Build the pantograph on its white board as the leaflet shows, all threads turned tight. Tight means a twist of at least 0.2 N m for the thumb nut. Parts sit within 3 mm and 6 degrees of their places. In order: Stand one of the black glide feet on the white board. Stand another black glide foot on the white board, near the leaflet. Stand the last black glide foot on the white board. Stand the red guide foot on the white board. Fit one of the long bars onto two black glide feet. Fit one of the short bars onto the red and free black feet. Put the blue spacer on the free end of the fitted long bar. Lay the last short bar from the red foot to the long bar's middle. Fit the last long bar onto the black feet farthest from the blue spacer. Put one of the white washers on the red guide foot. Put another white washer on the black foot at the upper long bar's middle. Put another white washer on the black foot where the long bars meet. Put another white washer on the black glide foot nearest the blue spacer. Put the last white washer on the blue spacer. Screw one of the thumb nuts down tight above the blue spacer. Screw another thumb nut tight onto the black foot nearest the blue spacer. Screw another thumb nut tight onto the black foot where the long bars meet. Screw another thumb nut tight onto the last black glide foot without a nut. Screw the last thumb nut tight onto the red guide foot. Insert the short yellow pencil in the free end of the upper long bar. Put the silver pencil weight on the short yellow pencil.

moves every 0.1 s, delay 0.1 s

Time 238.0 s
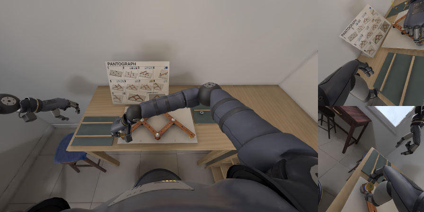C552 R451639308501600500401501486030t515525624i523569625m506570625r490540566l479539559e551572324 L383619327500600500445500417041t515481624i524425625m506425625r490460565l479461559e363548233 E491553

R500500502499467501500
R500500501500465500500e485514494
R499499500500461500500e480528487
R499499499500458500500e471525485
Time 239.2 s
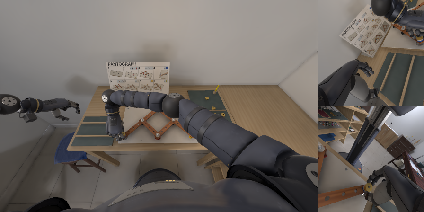C552 R451640308500600500499500400021t514527624i524563626m506563625r490540565l478539560e520577313 L383619327500600500444500417041t515481624i524425625m506425625r490460565l479461559e364548234 E491553

R502500501501552500500t504528490i498487495m500488494
R502500500500553500500r500500497e556508515
R502499499500550500500m499487494r500500497l501500497
R502499499500546500500i498486495
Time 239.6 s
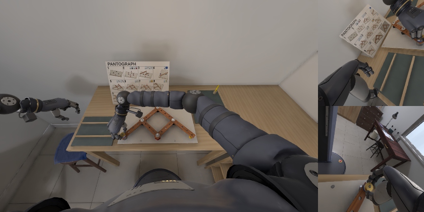C552 R451640308501600500430501429018t513530623i524563625m507563625r490540562l479539556e542580319 L383619327500600500445500417041t515481624i524425625m506425625r490460565l479461559e364548233 E491553

R502500499500543501500r500500497
R502500498500542501500t506525491r500500497l500500498e527512497
R502499497500541500500e521532486
R502500497500542500500
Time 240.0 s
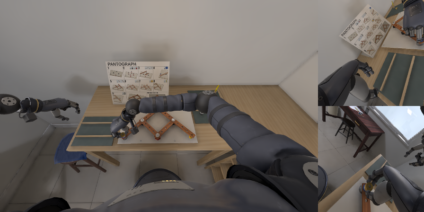C552 R451640308501600500401501484017t513530623i524563625m506563624r491540559l479539553e553586317 L383620327501600500445500417041t515481624i524425625m506425625r490460565l479461559e364548233 E491553

R501500497500543501500r499501498l500501498e505529483
R501499497501546501500
R500499497501550500500
R499500497500553500500
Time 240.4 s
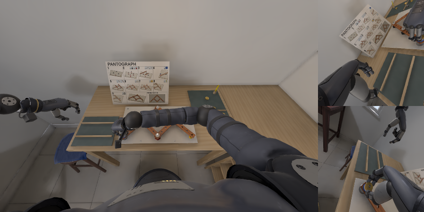C552 R451640308500600500414501552017t514531623i525563625m506562624r490541557l479540552e551599309 L383619327500600500444500417041t515481624i524425625m506425625r490460565l479461559e363548233 E491553

R499499497500554500500i497485495m500487495r500502499l500501499e464523474
R499499497501554500500e457505486
R498499497501554500500e453494491
R498499497501547500500t502513497i499492498m500493498e457491491
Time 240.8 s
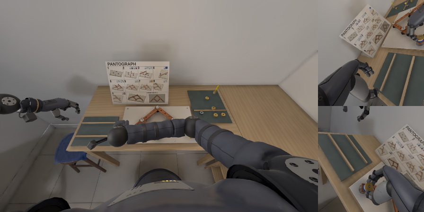C552 R451640308500600499480501598017t515530624i524563625m506562625r490542556l478541551e534603301 L383619327500600500445500417041t515481624i524425625m506425625r490460565l479461559e363548233 E491553

R498499498501534500500t500501500i501500500m499500500r500499501l500499501e468490494
R498499498501525500500t500499500i500501500m500501500e476493494 L500500499
R497499498500522500500t500498500i500503500m500502499e478485502
R498500499500521500500t501497500i500503500m500503499e477467515
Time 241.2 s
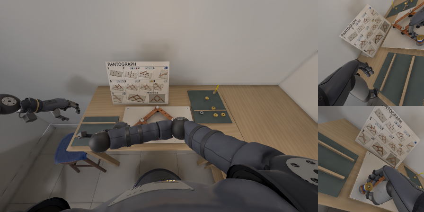C552 R450640308500600500523500597022t514529624i525566625m506566626r490541557l478540552e523599300 L383619327500600500445500417041t515481624i524425625m506425625r490460565l479461559e363548233 E491553

R499500500500516500500t500496500i500503500e483469514
R500499501500508500500
R501499500
L501499500
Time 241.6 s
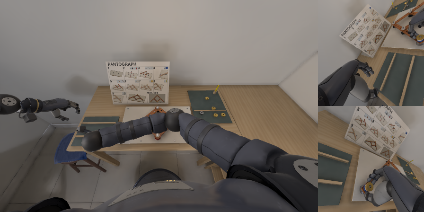C552 R450640308500600500538500593028t514525624i525569625m506568625r490541557l478540552e519591304 L383620327500600500445500417041t515481624i524425625m506425625r490460565l479461559e364548233 E491553

hold
R500500500500486500500
R500500500500464500500m500501500r500499502l501500502e527499517
R501500500500451500500e542510514
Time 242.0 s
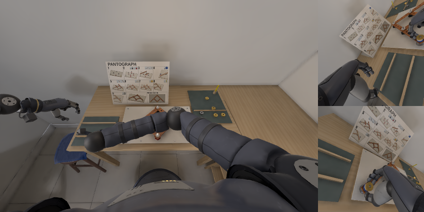C552 R450640308500600500512500599028t514525624i525569626m506568625r490541557l478540552e525591307 L383619327501600500445500417041t515481624i524425625m506425625r490460565l479461559e364548233 E491553

R502500500500447500500t501500500i499500500r500500503l501499502e548515509
R502499500500447501500r500500504l501498503e548506512
R501500500500447501500r500500504
R500500501500447500500m500501501r500500504l500499503
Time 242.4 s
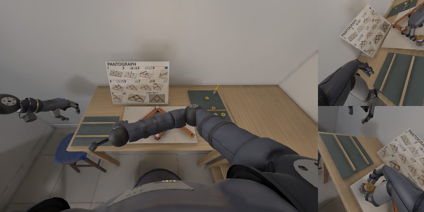C552 R450640308500600500437500577029t515525624i524569626m506569625r490540562l479538556e544592313 L383619327500600500445500417041t515481624i524425625m506425625r490460565l479461559e363548233 E491553

R501500501499447500500r500501503e530469521
R501499501499451501500r500500502l500500502
R501499501499458501500t500499501r500500502
R500499501499462501500
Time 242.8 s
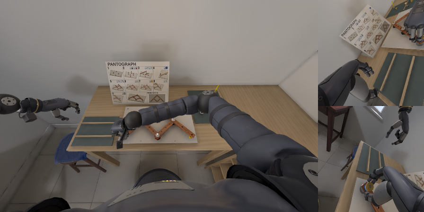C552 R451640308501600500401501514029t515525624i524569625m506570626r490540565l479538558e552579321 L383619327500600500445500417041t515481624i524425625m506425625r490460565l479461559e363548233 E491553

R499499502499464500500l500501501
R499499502499466500500
R499500502500467501500
R499500501500465501500
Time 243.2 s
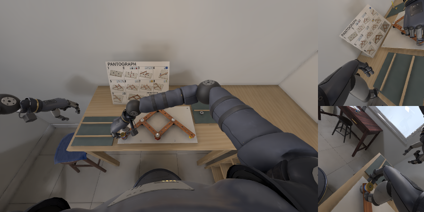C552 R451640308500600500407501462030t515524625i524569625m506570626r490540566l478539559e549572323 L383619327500600500445500417041t515481624i524425625m506425625r490460565l479461559e364548233 E491553

R499499500500462500500e480525489
R499499500500459500500t500502500i500499500m500499500e472527485
R500501500500454500500t500507499i500497500m500497499
R500500500500449500500t500505500i500496500m500496500
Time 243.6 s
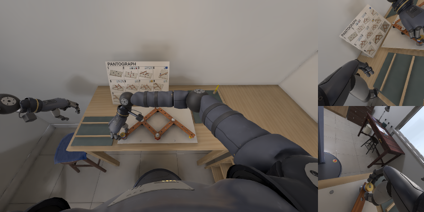C552 R451640309500600500447500415027t515526625i524568626m506569625r490540566l479539559e537580318 L383619327500600500445500417041t515481624i524425625m506425625r490460565l479461559e363548233 E491553

R499500500500447500500t500506500i500495500m500495500
R499499500500450500500t500504500i500494500m500495500
R500499500501467499500t500499500i500494500m500495500
R500499500501490499500t500504499i500498500m500499500
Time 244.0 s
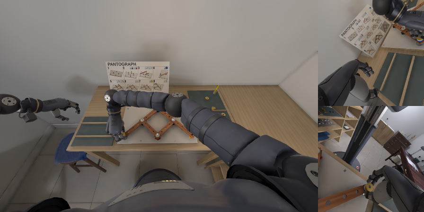C552 R451640308500600499512499401020t515528625i524564626m506563626r490540566l479539559e517577311 L383620327500600500445500417041t515481624i524425625m506425625r490460565l479461559e364548233 E491553

R501500501501519500500t501517495i498493497m500495497r500500499l500500499e519501511
R502501502501542500500t503530489i497487495m500490495r500500497l501500497
R503500501500552500500t505536485i497483493m500486493
R502500500500553500500i497482493r500500497e556509515
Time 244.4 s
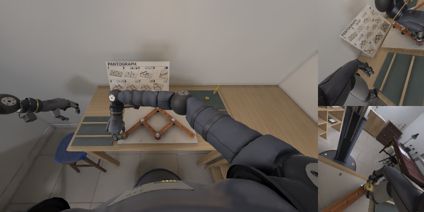C552 R450640308500600500463500407017t513531624i524563626m506563625r490540563l479539557e531580316 L383619327500600500444500417041t515481624i524425625m506425625r490460565l479461559e363548233 E491553

R502500499500550500500t507532486m499485493r500500497l501501498
R502500499500546500500l500500498
R502500498500543500500r500500497l500500498
R502500498500541500500r499500497l500500498e526509499
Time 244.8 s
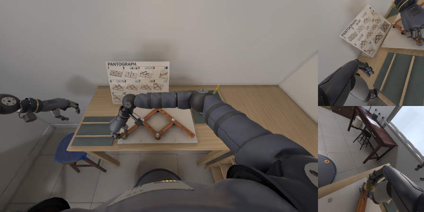C552 R451640309501600500411501454016t513532624i523564626m505562625r491540560l479539554e549580320 L383619327500600500444500417041t515481624i524425625m506425625r490460565l479461559e363548233 E491553

R501500498500540501500e520520493
R501500497500540501500t507532486i498481493r500501498l500501498
R501500497500541500500
R500500497500543500500
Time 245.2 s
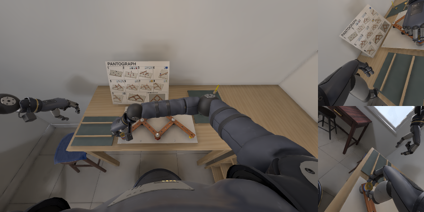C552 R451640308501600499401501513016t514532624i524564626m505562625r490541558l479540552e554588317 L383619327500600500445500417041t515481624i524425625m506425625r490460565l479461559e363548233 E491553

R500500497501548500500t507531486r500501498l500501499
R499500497501552500500
R499500497501554500500
R498500498500554500500t508532486r499502499e459515478
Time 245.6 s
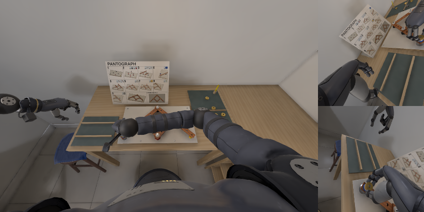C552 R451640308500600499437501578016t514532624i525564626m505562625r490542556l478541551e545601307 L383619327500600500445500417041t515481624i524425625m506425625r490460565l479461559e363548233 E491553

R498500498501554500500e454506480
R498499498501550500500e455501482
R498499498501538500500e465495490
R498499499501526500500e475494493
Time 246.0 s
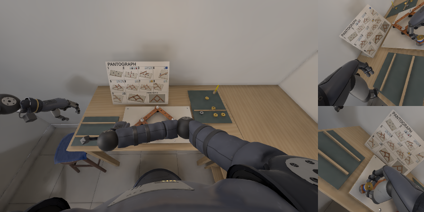C552 R451640308500600500503500600016t513532624i525564626m505563625r490543556l478541551e528602300 L383619327500600500445500417041t515481624i524425625m506425625r490460565l479461559e363548233 E491553

R498499499500522500500e479493495
R497499499500521500500e478473511
R498499499500519500500e479464518
R499499500500512500500t512531486i496481493m500484493
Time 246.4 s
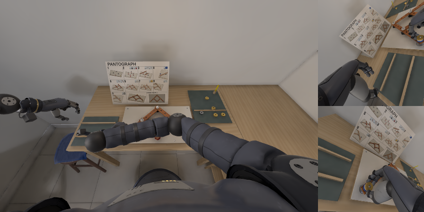C552 R450640308500600500533500594016t511532624i525563625m506563625r490543556l478541551e520593303 L383619327500600500444500417041t515481624i524425625m506425625r490460565l479461559e363548233 E491553

hold
hold
Rt514532486
Rt510523491i497487495m499488495
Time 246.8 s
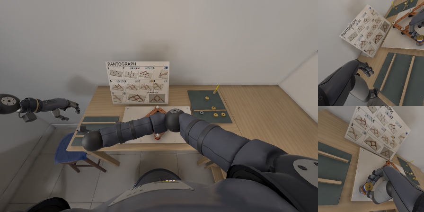C552 R450640308500600500537500593016t512532624i525563625m506563625r490543556l478541551e519592303 L383619327500600500445500417041t515481624i524425625m506425625r490460565l479461559e363548233 E491553

Rt503507498i499496499m500496499
Rt500499500i500501500m500501500
Rt500498500i500502500m500502500
Rt501497500i500503500m500503500
Rt501496500i500504500m500504500
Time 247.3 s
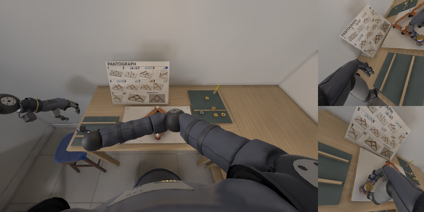C552 R450640308500600500537500593022t511529624i525566626m506567625r490543556l478541551e519592303 L383619327500600500445500417041t515481624i524425625m506425625r490460565l479461559e363548233 E491553

Rt502494500i499505500m500506500r500499502l501498503
Rt503496500i499503500m500504500r500498506l501498505
Rm500500499r500498504l500499504
Rm500498500r500498506l500500502
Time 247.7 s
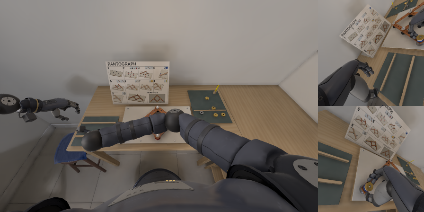C552 R450640308500600500537500593031t514524624i524570626m506571625r490541560l479539555e519592303 L383619327500600500445500417041t515481624i524425625m506425625r490460565l479461559e363548233 E491553

Rr500499505l500500502
hold
hold
R501500500500483500500r500500501l500500502e512493512
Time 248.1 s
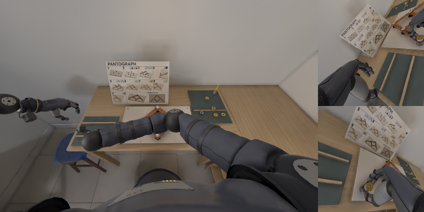C552 R450640308500600500537500593030t514524624i524570626m506569625r490540565l478539557e519592303 L383619327500600500444500417041t515481624i524425625m506425625r490460565l479461559e363548233 E491553

R501500500500465500500r500500501e527498516
R502500500500459500500e535508512
R502500499500459501500t501503501i499497500m500497500l501500501e537511509
R501499500500459501500t501506499i499496499m500497499e538510507
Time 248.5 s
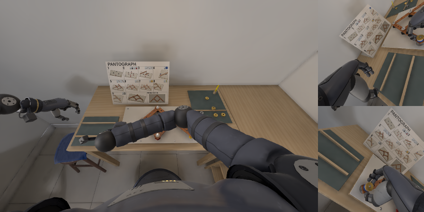C552 R450640308500600500480500598030t514524624i524569626m506569625r490540566l478539559e532593309 L383619327500600500444500417041t515481624i524425625m506425625r490460565l479461559e363548233 E491553

R500499500500462500500t501502500i500498500m500498500e534504508
R501500500500477500500
R500499500500492501500
R500500500
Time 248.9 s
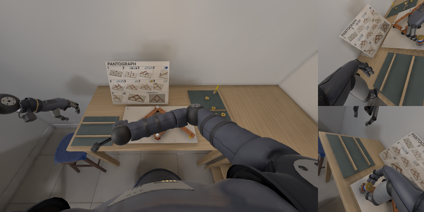C552 R451639308500600500446500584025t515527624i524567626m506567625r490540566l479539559e542594312 L383619327500600500445500417041t515481624i524425625m506425625r490460565l479461559e363548233 E491553

Rt500503500i500495500m500496500
Ri500494500m500495500
Rt500504500i500494500m500497500
Rt500499500i499498499
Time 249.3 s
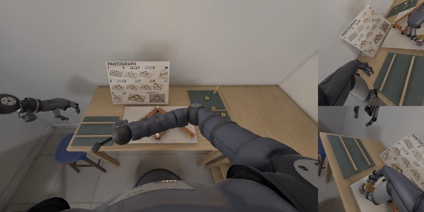C552 R451639308499600500446500584021t515528624i525564626m506565626r490540566l479539559e542594312 L383619327500600500445500417041t515481624i524425625m506425625r490460565l479461559e363548233 E491553

Rt501512497i498492497m500493497r500500499l500500499
Rt502524491i497487495m499487494r500500497l500500497
R501500499500502500500t503532486i497482493m499483492
R500500499500513500500t503531487r500500497l501501497
R500499500500525500500i498482494r500500497l501501498
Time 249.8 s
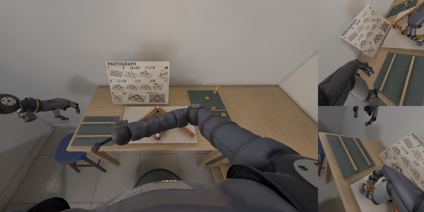C552 R450640308499600500453500588017t516532623i523563625m506564625r490540563l479540556e540595310 L383619327500600500445500417041t515481624i524425625m506425625r490460565l479461559e363548233 E491553

R501499500500531499500l501501498
R501500500500532499500m499483492r500500497l500500498e473509483
R502500500500532500500
R503499500500531500500t508529488i497488495m499481491r500501497l500500498
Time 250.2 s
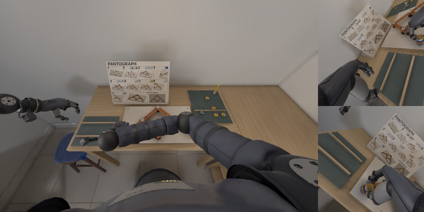C552 R450640308499600500498500600015t510532623i525559625m507566626r490540560l479540554e529600303 L383619327501600500445500417041t515481624i524425625m506425625r490460565l479461559e364548233 E491553

R503499499500531499500e475494491
R503500499500529499500e473468510
R503500499500520499500t512529487m496478490r500501498l500501499e481468514
hold
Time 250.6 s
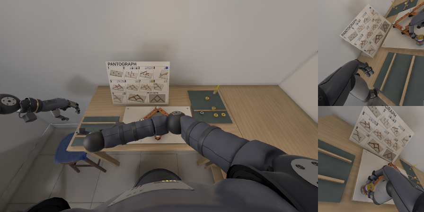C552 R450640308499600501535500594015t509533623i525558624m509567626r490541558l479541552e519592303 L383620327501600500444500417041t515481624i524425625m506425625r490460565l479461559e364548233 E491553

R505499499
Rt514528488r500501499l500501499
Rt511524491i496488496m502483493
Rt505510497i498495498m501493497
Rt499500500i500500499m500501500r500499500l500499501
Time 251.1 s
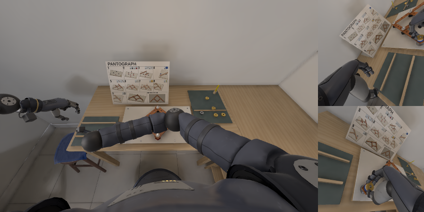C552 R450640308500600500536500593015t511533623i526561625m505565626r490542556l478542551e519591304 L383619327501600500444500417041t515481624i524425625m506425625r490460565l479461559e364548233 E491553

Rt499499500i500501500m499502500
Rt500498500i500502500m499503500
Rt500497500i499503500m499504500
Rt502494500i500506500m501504500r500499502l500500501
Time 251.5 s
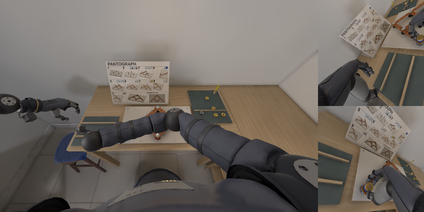C552 R450640308500600500537500593021t510530623i527564625m503569626r490541556l478541552e519591304 L383619327500600500445500417041t515481624i524425625m506425625r490460565l479461559e364548233 E491553

Rt503494501i499506500m502501500r500499506l500500503
Rt504496501i497505500r500500505l501499503
Ri498502500r500500503l501498505
Ri498500500r500500502l501499504
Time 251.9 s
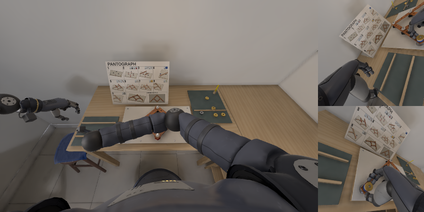C552 R450640308500600500537500593030t514524624i524570625m505570626r490541562l478540555e519591304 L383619327500600500445500417041t515481624i524425625m506425625r490460565l479461559e363548233 E491553

Rt501500500m501500499r500500502l501499504
R500500500l500500502
Rm501500500r500500502
Rr500500502l500500501
R500499500
R501494500r500500502e500491506
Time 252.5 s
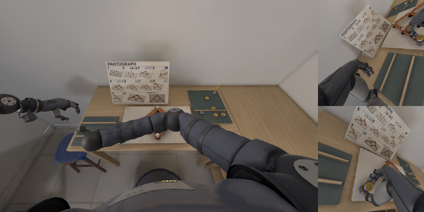C552 R450640308500600500537500593030t515524624i523570625m507570625r490540565l479539559e519591304 L383619327500600500445500417041t515481624i524425625m506425625r490460565l479461559e363548233 E491553

R504487501t500496500i500503500m500503500e501483512
R517485505500496500500i500504500m500504500e516483520
R534485509500491500500e535488525
R546490512500488500500e549491526
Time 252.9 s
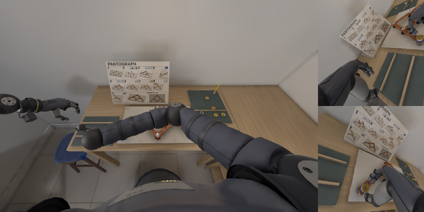C552 R456634309500600500533500594036t514521624i523573625m507573625r490540566l479539560e527585312 L383619327501600500444500417041t515481624i524425625m506425625r490460565l479461559e364548233 E491553

R551495514500486500500e555481528
R553498514500486500500e559476525
R553498514499486499500e563479517
R552498514499486499500e566482509
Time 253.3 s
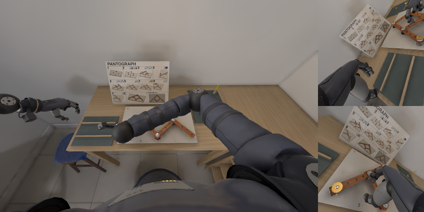C552 R478632315499600500512500599038t514521624i523574625m507574625r490540566l479539560e552576322 L383619327500600500445500417041t515481624i524425625m506425625r490460565l479461559e363548233 E491553

R552499514500486500500e568480503
R553499514500486500500
R553499514500486500500
R553498514500486500500
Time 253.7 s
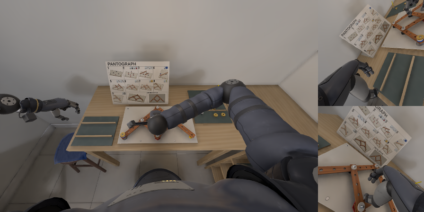C552 R501632322500600500490500600038t514521624i523574625m507574625r490540566l479539560e584567320 L383619327500600500444500417041t515481624i524425625m506425625r490460565l479461559e363548233 E491553

R553498514500486500500
R553498514500486500500
R553499514500486500500
R553499514500486500500
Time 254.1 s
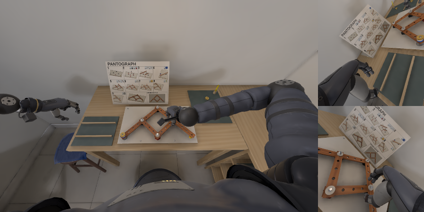C552 R525631328500600500469500595038t514521624i523574625m507574625r490540566l479539560e614558303 L383619327500600500445500417041t515481624i524425625m506425625r490460565l479461559e363548233 E491553

R553499514500487500500e545479449
R553499514500486500500 L500500500
R552499514500486500500
R550499513500486500500
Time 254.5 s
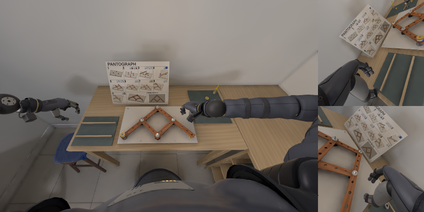C552 R548631334500600500449500586038t514521624i523574625m507574625r490540566l479539560e631551281 L383619327500600500444500417041t515481624i524425625m506425625r490460565l479461559e363548233 E491553

R547498513500487500500
R545498513500488499500
R544499512500488499500
R544500512500487500500
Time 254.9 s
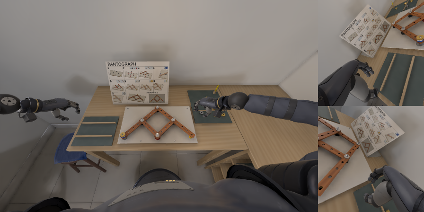C552 R569630340500600500434500575038t514521624i523574625m507574625r490540566l479539560e636550269 L383619327500600500444500417041t515481624i524425625m506425625r490460565l479461559e363548233 E491553

R547499512500486500500
R549501512500486500500
R546509512500487500500
R541517512500488500500
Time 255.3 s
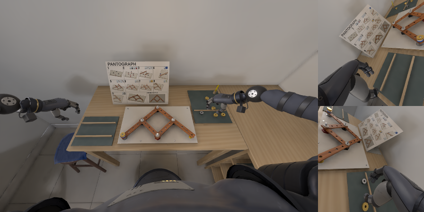C552 R590630346500600500421500561038t514521624i523574625m507574625r490540566l479539560e637550267 L383619327500600500445500417041t515481624i524425625m506425625r490460565l479461559e363548233 E491553

R526521508500492500500
R510521503500496500500
R502516500
R500508500
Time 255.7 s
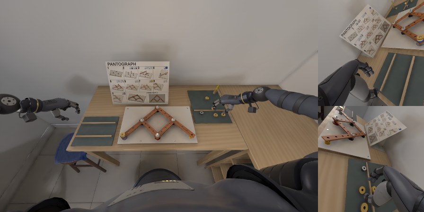C552 R600639348499600499415500552038t514521624i523574625m507574625r490540566l479539560e635551272 L383619327500600500445500417041t515481624i524425625m506425625r490460565l479461559e363548233 E491553

R500504500
hold
hold
hold
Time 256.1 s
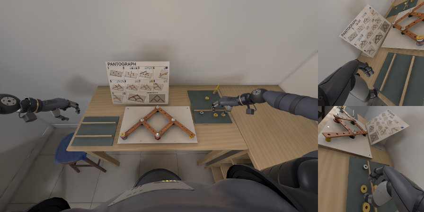C552 R600641348500600499415500552038t514521624i523574625m507574625r490540566l479539560e635552273 L383619327500600500445500417041t515481624i524425625m506425625r490460565l479461559e363548233 E491553

hold
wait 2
R499511500
R499520500501501499500
R499522500
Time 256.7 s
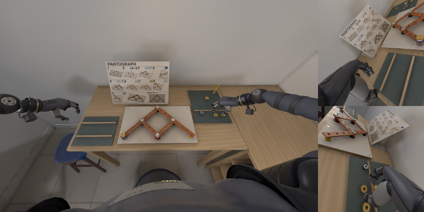C552 R600644348500600500415500553038t514521624i523574625m507574625r490540566l479539560e634553275 L383619327500600500444500417041t515481624i524425625m506425625r490460565l479461559e363548233 E491553

R499518500
R500512500
R500506500
hold
